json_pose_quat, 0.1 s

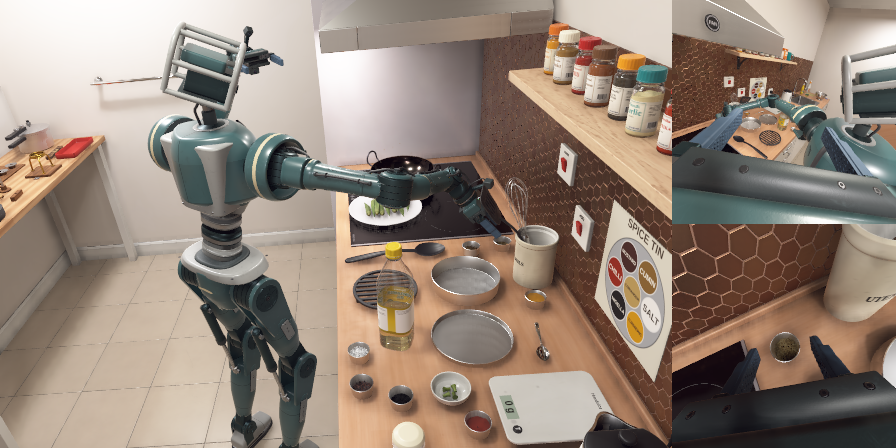R 468 -669 986, 25 -63 -74, -92 -38 1, 70. L 331 65 1447, -37 -93 -7, -93 38 -1, 110. Base. Camera -859 -1142 1805, 67 55 -49, 59 -80 -9
{"right": {"position": [0.468, -0.669, 0.986], "rotation": [0.206, 0.776, -0.515, 0.299], "gripper": 0.070}, "left": {"position": [0.331, 0.065, 1.447], "rotation": [0.563, 0.405, -0.608, 0.386], "gripper": 0.110}, "base": [0.000, 0.000, 0.000]}

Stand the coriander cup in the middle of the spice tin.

{"right": {"position": [0.468, -0.671, 0.983], "rotation": [0.207, 0.776, -0.517, 0.297]}}
